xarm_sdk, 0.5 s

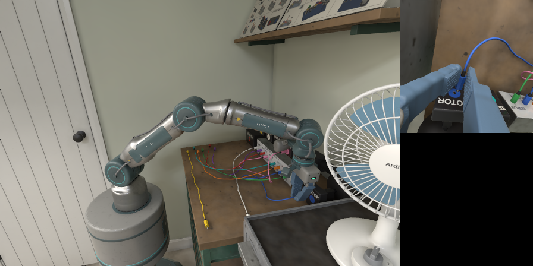R 668 -265 65, 1 13 -99, -2 99 13, 11. Base. Camera 268 -860 568, 11 93 -35, 99 -14 -7
arm.set_servo_cartesian([668.0, -265.0, 65.3, 172.5, 0.9, -179.1])
arm.set_gripper_position(102)
base.move(0.0, 0.0, 0.0)

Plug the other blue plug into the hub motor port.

arm.set_servo_cartesian([678.2, -264.7, 43.5, 172.6, 1.2, -179.3])
arm.set_gripper_position(83)
